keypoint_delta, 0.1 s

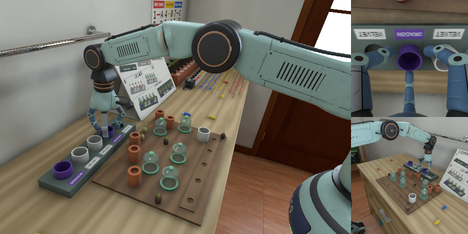R -194 429 625, 1 100 0, -75 0 -67, 57, tips 0 -37 146, 31 18 146, -32 18 146. Base. Camera 481, 5 49 87, 99 -11 0

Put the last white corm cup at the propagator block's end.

R504475501503500502497500496t500499500i500500500m499500500 B500500500
